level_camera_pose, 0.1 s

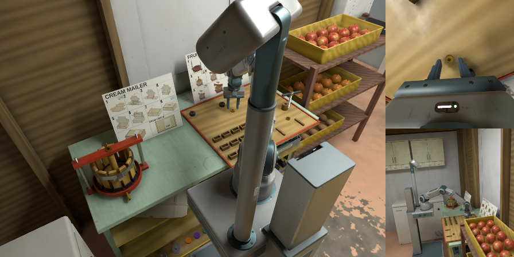R 182 958 1230, 0 100 0, -100 0 1, 40. Base. Camera 1005, -3 67 74, 100 5 0
R546739557500600500400500501040 B500500500

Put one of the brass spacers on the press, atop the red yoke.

R546740558
